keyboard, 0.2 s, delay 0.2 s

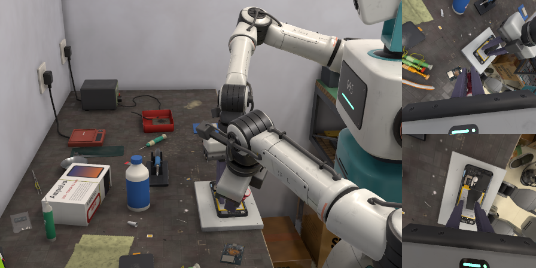R 78 612 998, 0 100 0, 97 0 25, 31. L 72 519 826, -5 84 54, 42 -47 77, 11. Base. Camera 646, 0 41 91, 100 -1 0

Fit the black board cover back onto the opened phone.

R> r3 w13 x31 L> x11
